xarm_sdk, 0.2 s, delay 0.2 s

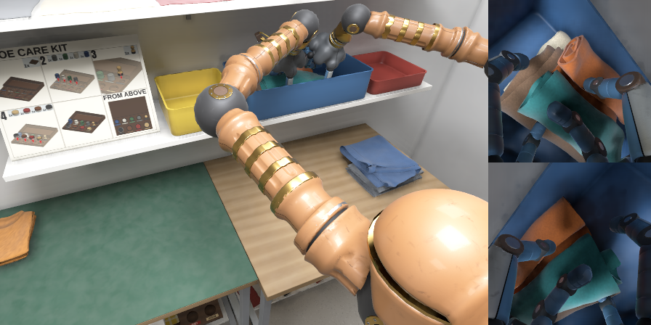R 948 -109 444, 62 7 -78, -78 -2 -62, 94, tips 0 -42 179, 90 0 179, 0 72 179, 23 0 137. L 945 33 442, 62 -4 -78, 79 2 62, 95, tips 0 42 179, 90 0 179, 0 -72 179, 23 0 137. Base. Camera -23 512 920, 72 -27 -64, -34 -94 1
right.set_servo_cartesian([948.2, -108.7, 443.8, -141.6, 2.4, -86.6])
right.set_gripper_position(411)
right.move_thumb(0.0, -42.3, 179.2)
right.move_index(89.7, -0.2, 179.2)
right.move_middle(-0.1, 71.7, 179.0)
right.move_ring(22.7, -0.1, 136.8)
left.set_servo_cartesian([945.0, 33.1, 442.1, 141.8, 2.3, 89.4])
left.set_gripper_position(412)
left.move_thumb(0.0, 42.1, 178.9)
left.move_index(90.4, 0.0, 179.3)
left.move_middle(0.3, -72.2, 178.8)
left.move_ring(22.8, 0.2, 137.4)
base.move(0.0, 0.0, 0.0)

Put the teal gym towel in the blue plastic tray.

right.set_servo_cartesian([949.9, -109.2, 449.9, -140.5, 2.3, -86.5])
right.set_gripper_position(410)
right.move_thumb(0.0, -41.7, 179.1)
right.move_index(89.3, -0.2, 179.3)
right.move_middle(-0.1, 71.2, 179.0)
right.move_ring(22.4, -0.2, 137.6)
left.set_servo_cartesian([946.4, 33.4, 448.2, 140.7, 2.3, 89.4])
left.move_thumb(0.0, 42.2, 178.8)
left.move_index(90.8, 0.0, 179.3)
left.move_middle(0.3, -71.7, 178.9)
left.move_ring(22.6, 0.1, 137.8)
